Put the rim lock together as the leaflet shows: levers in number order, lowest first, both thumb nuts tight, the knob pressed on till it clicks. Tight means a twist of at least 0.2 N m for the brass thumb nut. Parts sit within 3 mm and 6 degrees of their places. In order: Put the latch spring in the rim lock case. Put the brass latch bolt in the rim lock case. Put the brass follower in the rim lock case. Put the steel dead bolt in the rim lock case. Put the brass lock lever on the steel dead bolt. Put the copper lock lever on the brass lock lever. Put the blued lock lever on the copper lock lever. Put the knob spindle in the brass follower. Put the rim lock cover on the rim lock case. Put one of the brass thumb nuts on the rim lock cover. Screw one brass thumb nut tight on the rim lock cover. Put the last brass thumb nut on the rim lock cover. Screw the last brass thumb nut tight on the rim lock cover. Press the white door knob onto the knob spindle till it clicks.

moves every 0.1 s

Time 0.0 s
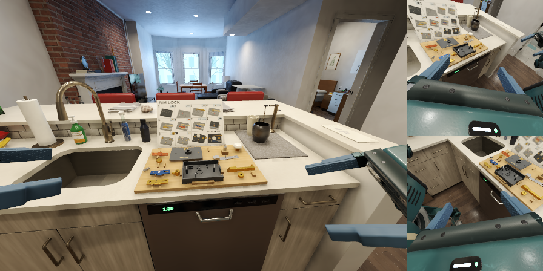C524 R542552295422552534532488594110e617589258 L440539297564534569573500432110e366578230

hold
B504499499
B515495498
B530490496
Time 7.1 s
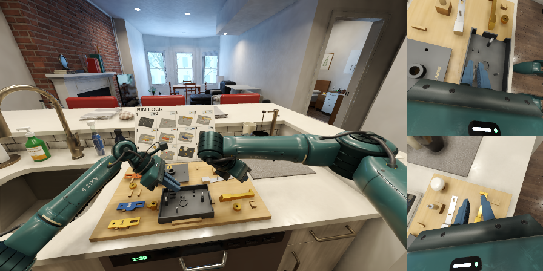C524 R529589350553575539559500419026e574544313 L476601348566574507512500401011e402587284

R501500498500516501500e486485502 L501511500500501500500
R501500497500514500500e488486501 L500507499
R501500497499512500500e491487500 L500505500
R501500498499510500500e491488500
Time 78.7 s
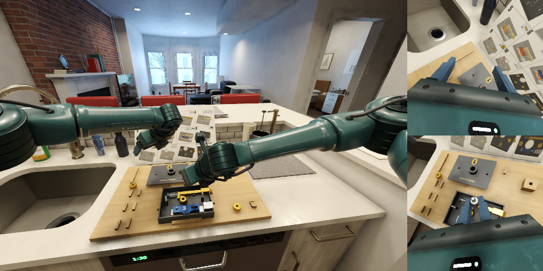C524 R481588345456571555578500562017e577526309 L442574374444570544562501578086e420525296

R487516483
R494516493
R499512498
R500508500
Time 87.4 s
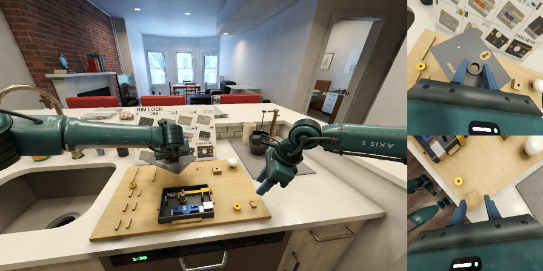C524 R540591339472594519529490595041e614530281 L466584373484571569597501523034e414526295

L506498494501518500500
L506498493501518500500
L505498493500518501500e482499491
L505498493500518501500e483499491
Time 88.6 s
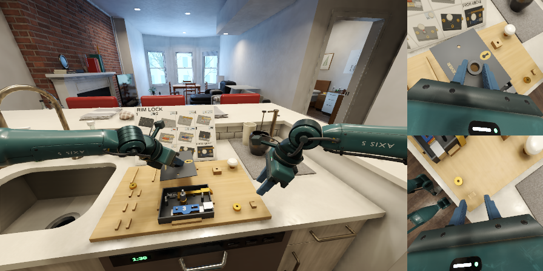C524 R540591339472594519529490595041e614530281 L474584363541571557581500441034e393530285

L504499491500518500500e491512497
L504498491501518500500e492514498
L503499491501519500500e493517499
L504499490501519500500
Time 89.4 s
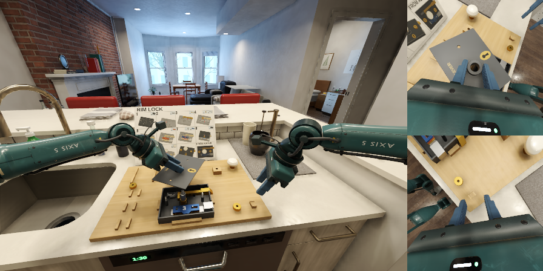C524 R540591339472594519529490595041e614530281 L477584356565571527539499408034e390543285

L503499490500518500500
L503499490500519500500
L503498490501519500500
L503499489501518500500
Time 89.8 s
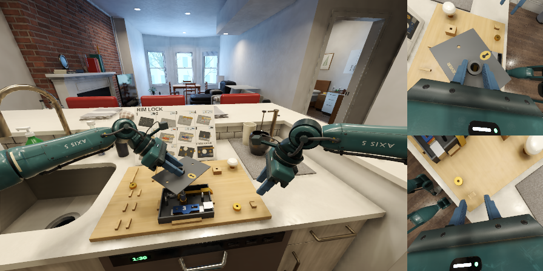C524 R540591339472594519529490595041e614530281 L478584351570571505508500400034e393548288

L502499489500518500500
L502499490500518500500
L502499490500518499500
L502500490500519500500
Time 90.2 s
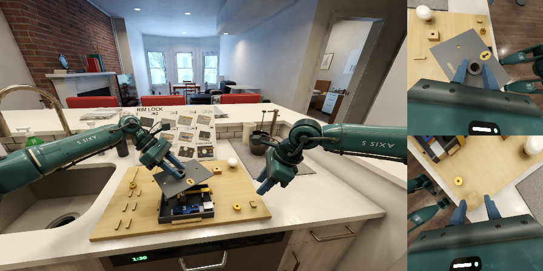C524 R540591339472594519529490595041e614530281 L479584346569571485480499402034e398550292

L501501490500519500500
L501501490500518500500
L501502490500518500500
L501504490500518500500
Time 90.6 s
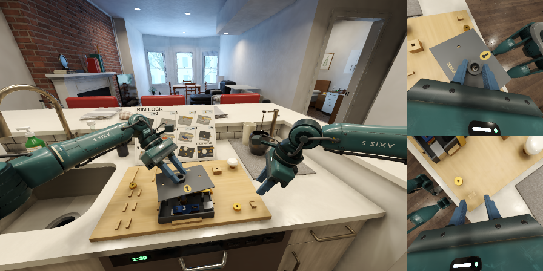C524 R540591339472594519529490595041e614530281 L479585342561572466453499412034e406551296

L501510491500515500500
L500516494500511500500
L500517497500507499500
L500514499
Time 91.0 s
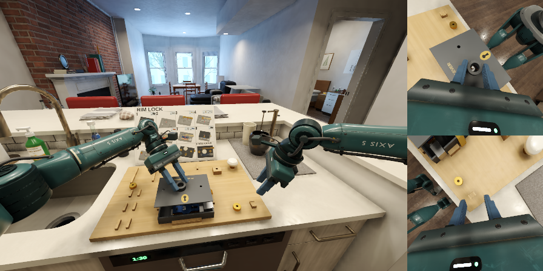C524 R540591339472594519529490595041e614530281 L480592339554571456438499422034e412554298

L500509500
L500505500
L500501500e499498499
Le499497499
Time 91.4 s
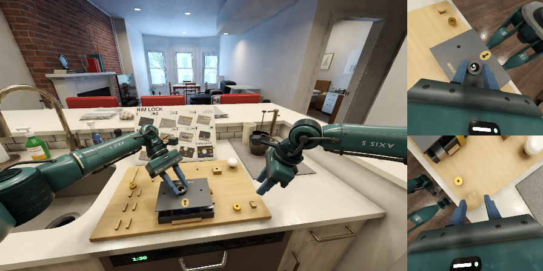C524 R540591339472594519529490595041e614530281 L480595339554571456437499422034e412555298

hold
hold
hold
hold
L501502499
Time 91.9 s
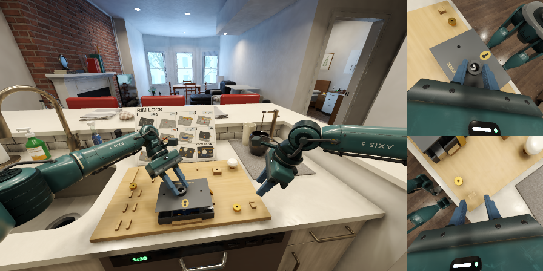C524 R540592339472594519529490595041e614530282 L480596339554571456437499422034e412555298

L502505498
L502507499
L500509499
L500513499
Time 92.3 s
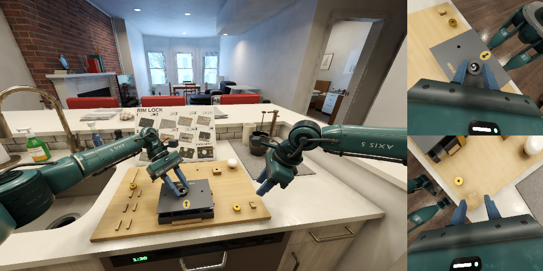C524 R540592339472594519529490595041e614530282 L480597339556570456437501422034e412556298

L499516499
L499519499
L499520499
L499519498
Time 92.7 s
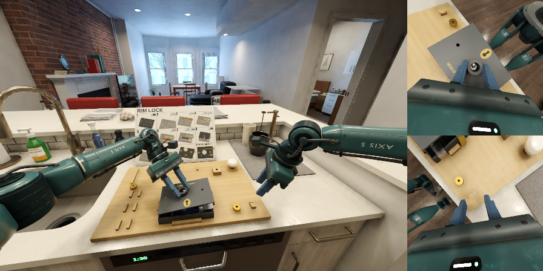C524 R540592339472594519529490595041e614530282 L481598340557569456437502422034e412558299

L499519498
hold
hold
L498512498
L500497499
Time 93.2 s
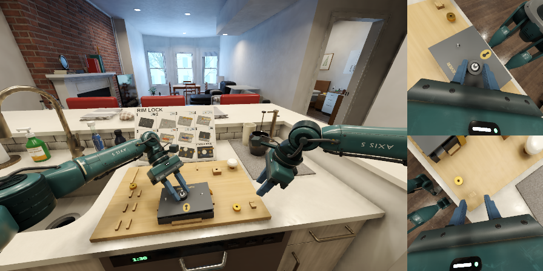C524 R540592339472594519529490595041e614530281 L480601339555571455437499422034e412558298

L499483500
L499484499
L499490500
L499494500
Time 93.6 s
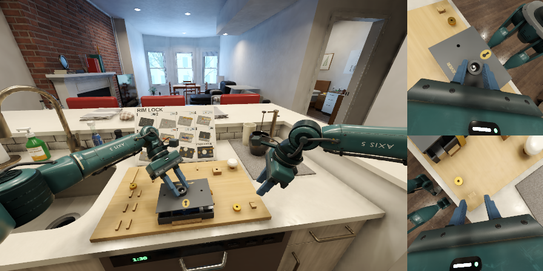C524 R540591339472594519529490595041e614530281 L480596339554571456437499422034e412556298

hold
L500497500
hold
hold
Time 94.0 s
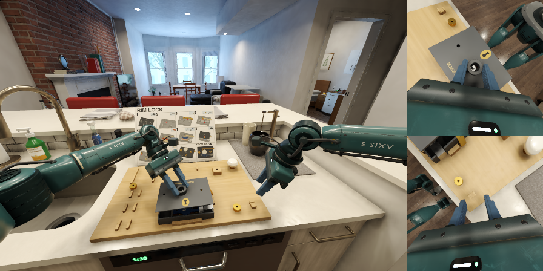C524 R540592339472594519529490595041e614530281 L480595339554571456437499422034e412556298

hold
L500503500
L501507500500501500500
L501509500
L501508499
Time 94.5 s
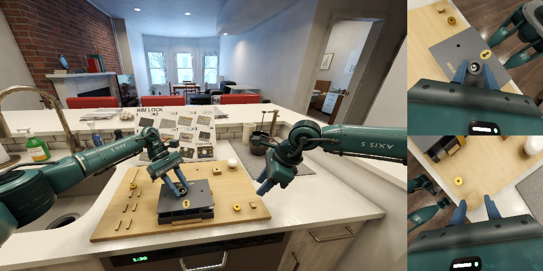C524 R540592339472594519529490595041e614530282 L480597339554571455437500423034e413557298

L499512499
L499510500
L499508500
L499507500
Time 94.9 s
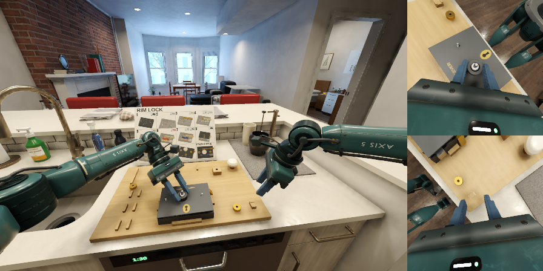C524 R540592339472594519529490595041e614530282 L480602339554571455437499423034e413559298

L499504500
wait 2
L500501500500500501500
L500502500500500502500
L500502501
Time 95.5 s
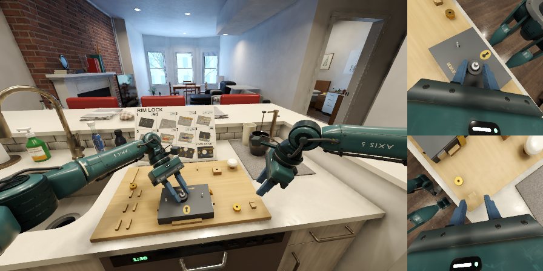C524 R540592339472594519529490595041e614530282 L480603339554572456437500423034e413559298

L500502501500500503500
hold
L500502501500499502500
hold
hold
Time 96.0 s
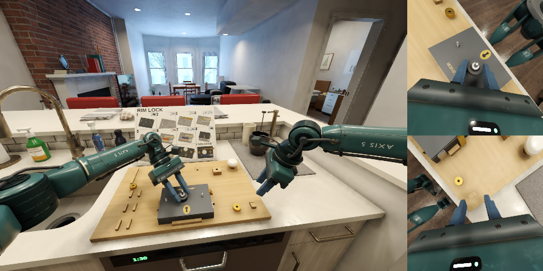C524 R540592339472594519529490595041e614530282 L480603339552573456436499423034e413559298

L501503500500499501510
L501503500500499501508
hold
hold
L500501500
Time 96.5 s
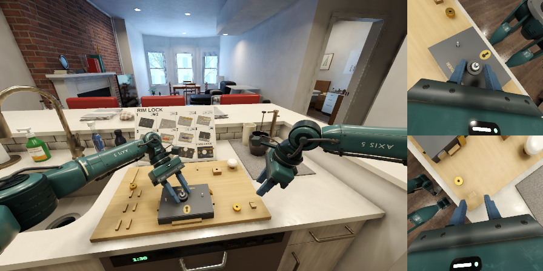C524 R540592339472594519529490595041e614530282 L480603339553573457437499422041e413559298

L500492500
L500480500
L499471501500498501500e497481501
L496471502499495502500
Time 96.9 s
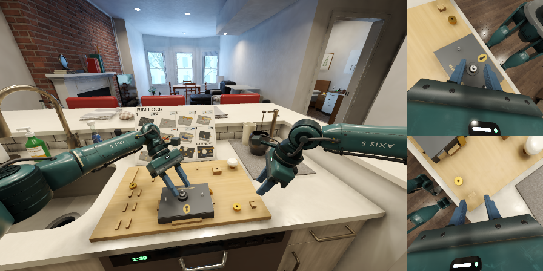C524 R540591339472594519529490595041e614529282 L480593339552574458439498421042e412553298

L492479503498490504500
L488488504497486506500
L486495506497484507500
L486499506497484507500
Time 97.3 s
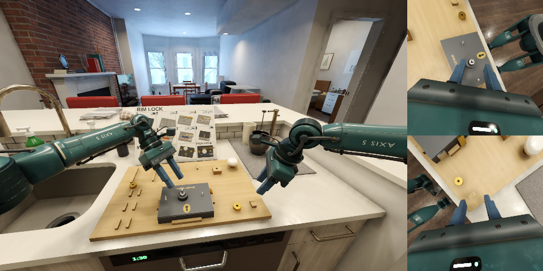C524 R540590339472594519529490595041e614529281 L475588341554577466458490410042e407548296

L486501506498484507500
L485502506498484507500
L485502506497484507500
L485501506497484507500
